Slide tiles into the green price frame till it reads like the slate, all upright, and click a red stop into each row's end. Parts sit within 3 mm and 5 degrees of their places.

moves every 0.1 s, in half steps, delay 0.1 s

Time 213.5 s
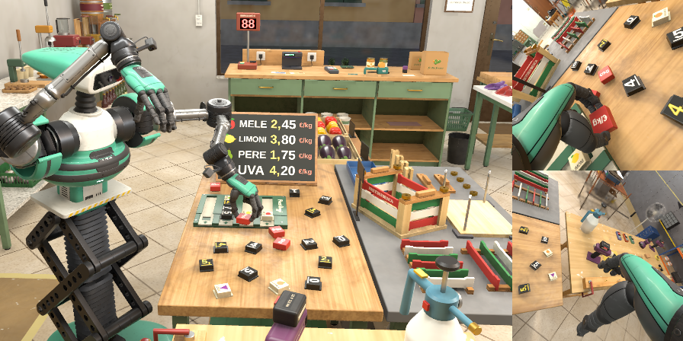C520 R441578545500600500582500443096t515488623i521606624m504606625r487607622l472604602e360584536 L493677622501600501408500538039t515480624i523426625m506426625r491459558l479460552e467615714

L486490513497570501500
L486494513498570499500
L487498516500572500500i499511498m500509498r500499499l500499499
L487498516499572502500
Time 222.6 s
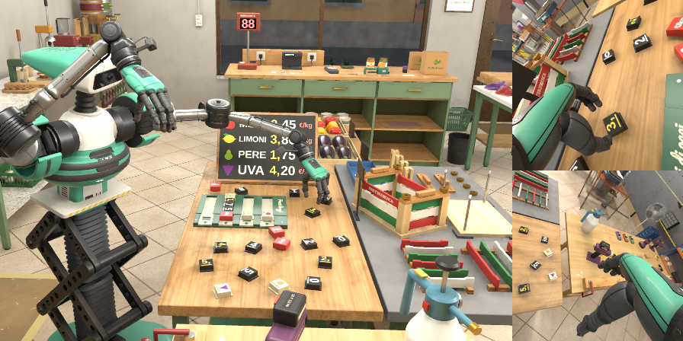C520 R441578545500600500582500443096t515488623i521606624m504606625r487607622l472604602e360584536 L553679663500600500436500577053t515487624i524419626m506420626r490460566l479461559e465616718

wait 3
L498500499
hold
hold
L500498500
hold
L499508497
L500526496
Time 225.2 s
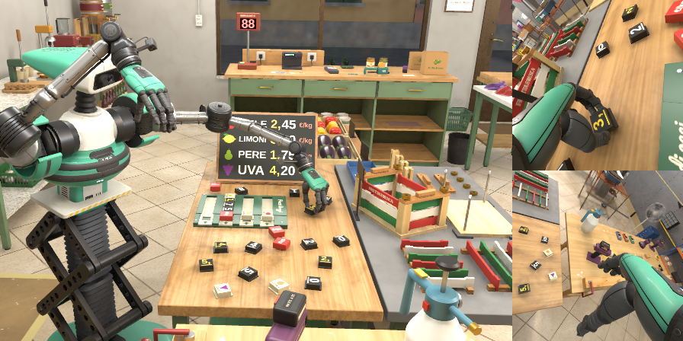C520 R441578545500600500582500443096t515488623i521606624m504606625r487607622l472604602e360584536 L553687662500600500437500578035t515479624i524429625m506429625r491460560l479460554e466618717

L426444464500528500500t501482496i499509498l500499498
L405464454502532501500t501483496m500508498
L395480446500534500500t501485497i499508498m499507498r500499499l500499499
L391494446499536502500t501486497i499507498l500499499
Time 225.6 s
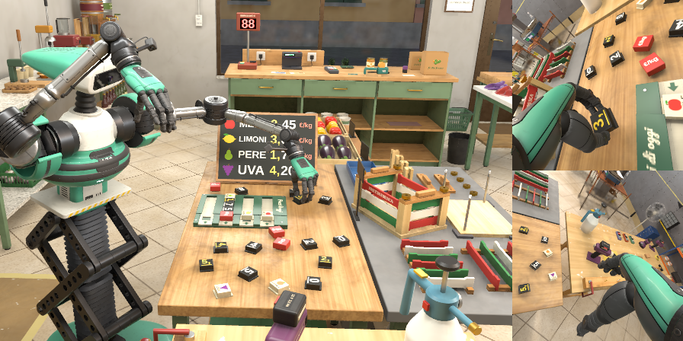C520 R441578545500600500582500443096t515488623i521606624m504606625r487607622l472604602e360584536 L539675655501600500453500588035t515479624i524429626m507429625r490459557l479460552e462614725

L391500446501536503500t501487497r500499499
L392506444501534503500m500506498r500499499l500499499
L392512444499534502500t501484497m500507498r500499499e497496505
L399518448499532502500t502481496i500509498m500508497r500499499
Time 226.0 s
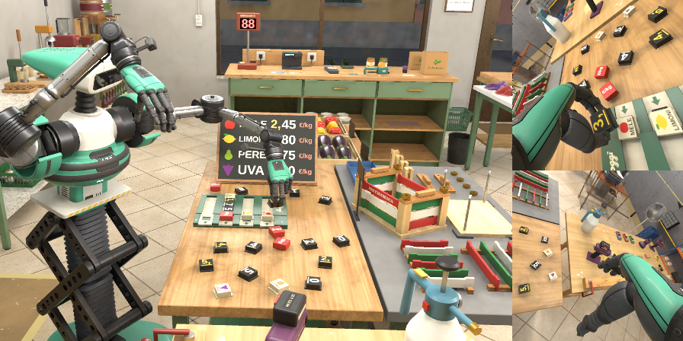C520 R441578545500600500582500443096t515488623i521606624m504606625r487607622l472604602e360584536 L516674644501600500477500597036t515480624i523430625m506430625r490458556l478459551e458615730

L412524456500528500500t502480495m500509497
L435528468502522501500
L461522480499514502500i499509498
L481514489499508502500
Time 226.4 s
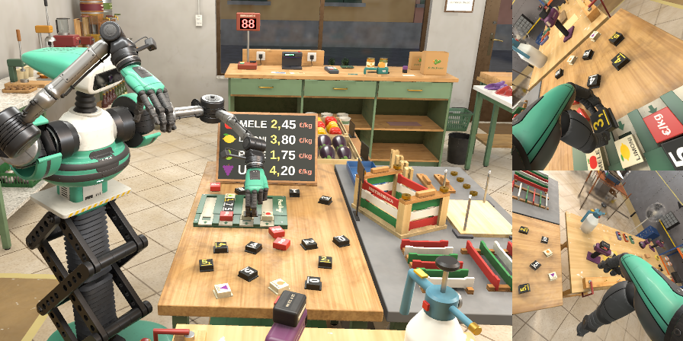C520 R441578545500600500582500443096t515488623i521606624m504606625r487607622l472604602e360584536 L497679635501600501497499600035t515479624i524430625m507430625r490457556l478458551e459615730

Lt502481496
hold
hold
L498518503499502490500
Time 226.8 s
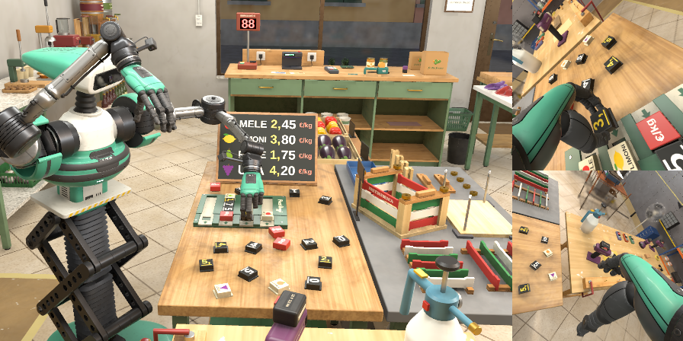C520 R441578545500600500582500443096t515488623i521606624m504606625r487607622l472604602e360584536 L495681633500600500501500600035t515479624i524430625m507430625r490457556l478458551e459615729

L496532507497502480500
L497528505t502482496i499508498m499508497
L498516503
L496508500
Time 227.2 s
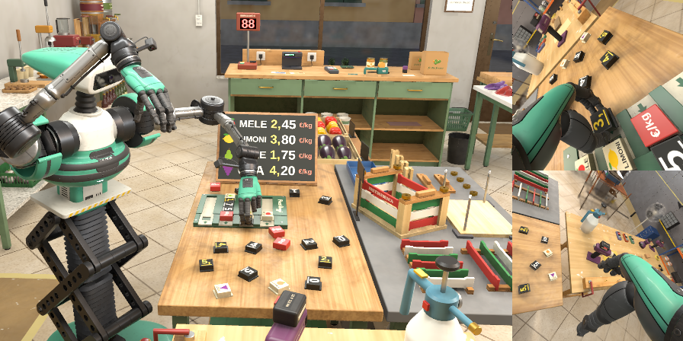C520 R441578545500600500582500443096t515488623i521606624m504606625r487607622l472604602e360584536 L495686634509600499502501600035t515479624i524430625m506430625r490457556l478458551e458616731

L493502501500500504500
L496502503500500512500t501480495i499510498m500509497
L502504505500500516500t502485497i499507499m500507498
L503504511500500512500t501495500i500502500m500503500
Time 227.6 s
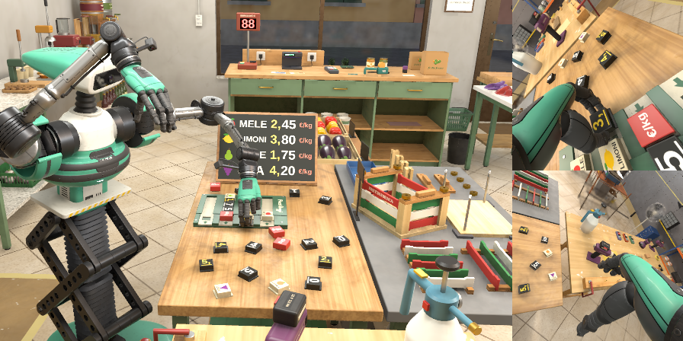C520 R441578545500600500582500443096t515488623i521606624m504606625r487607622l472604602e360584536 L494687634505600499502501600035t514479624i524429625m506429625r490457556l478458551e458617731

L503504520t501501500i500499500m500499500
L502502533t501501500i500499500
L500502546t501502500i500498500m500498500
L500500550t500502500i500498500m500498500
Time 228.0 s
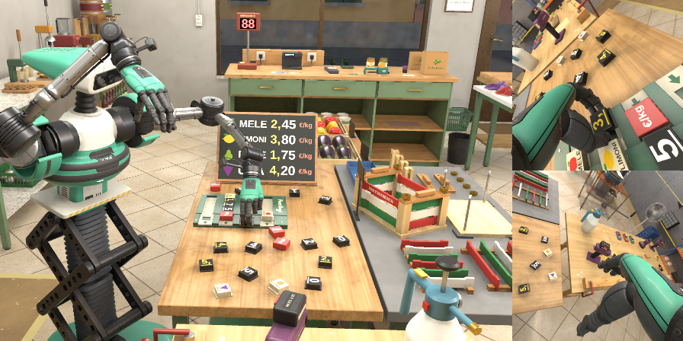C520 R441578544500600500582500443096t515488623i521606624m504606625r487607622l472604602e360584536 L495688638500600499502501600039t515481624i524428625m506428625r490457556l478458551e457617732

L500500548t500505500i500495500m500494500r500501502l500501501
L500500548i500495500
L500500546t500502500r500502506l501502505
L502500533r500501504l501501504
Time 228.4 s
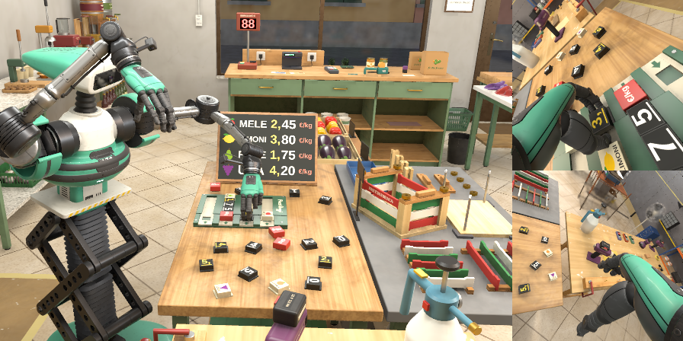C520 R441578545500600500582500443096t515488623i521606624m504606625r487607622l472604602e360584536 L495688649500600499501501600048t515485624i524423626m506422625r490458557l478459551e451617739

L501498519l501501506
Lr500500505
L499498497l500501503
Lr500501503
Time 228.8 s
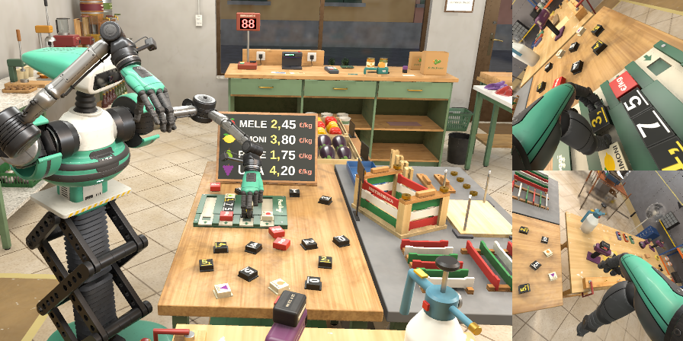C520 R441578545500600500582500443096t515488623i521606624m504606625r487607622l472604602e360584536 L495688654500600499501501600049t515485624i524422625m506421625r490459562l479461558e449617742

Lr500500501l500500501
hold
hold
L500488500
L499474502500502500500
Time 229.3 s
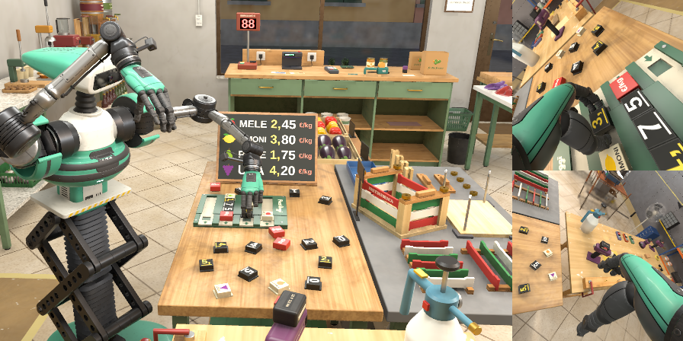C520 R441578545500600500582500443096t515488623i521606624m504606625r487607622l472604602e360584536 L495688653500600499501501600049t515485624i524422625m506421625r490460566l478461559e449617742

L497456510500510500500
L497446521500520500500t500502500i500498500m500498500
L494452547500530500500
L491466570500538500500
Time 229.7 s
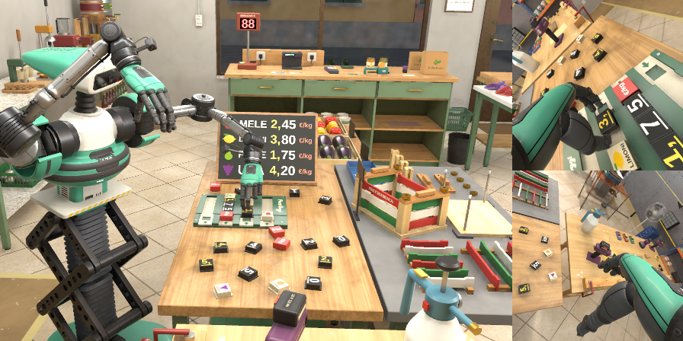C520 R441578545500600500582500443096t515488623i521606624m504606625r487607622l472604602e360584536 L494679656500600499509501600050t515485624i524421625m506421625r490460566l478461560e447616743

L488482583502542501500
L489490585502542501500
L486498586502542501500
L486500586502542501500
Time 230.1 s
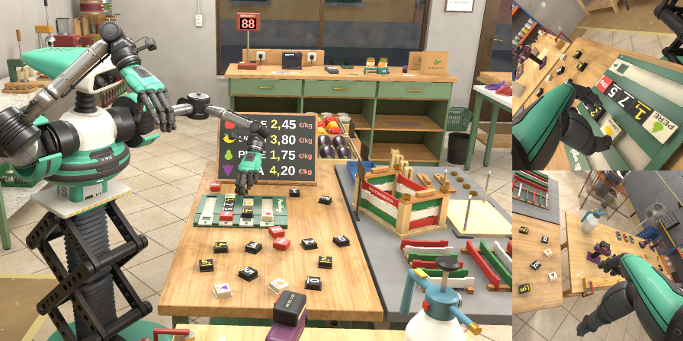C520 R441578545500600500582500443096t515488623i521606624m504606625r487607622l472604602e360584536 L492674672500600499537501593053t515487624i524420625m506420625r490460566l478461560e442616747

L488502587502542501500
L490506588502542501500
L488510587503544499500
L487512584503542499500
